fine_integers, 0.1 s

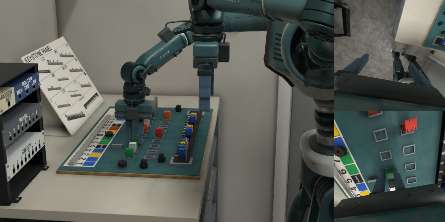R 541 -145 916, 1 0 -100, -100 0 -1, 21. L 292 297 1180, 0 0 -100, 0 -100 0, 110. Base. Camera 216 1381 1487, 14 -95 -30, -99 -14 -2
54076,-14510,91596,-22203,22119,-109,2140,29212,29734,118042,31412,24,8,11000,0,0,0

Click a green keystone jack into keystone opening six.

54075,-14511,92096,-22201,22119,-106,40,29206,29725,118047,31412,23,10,11000,-2,-12,0
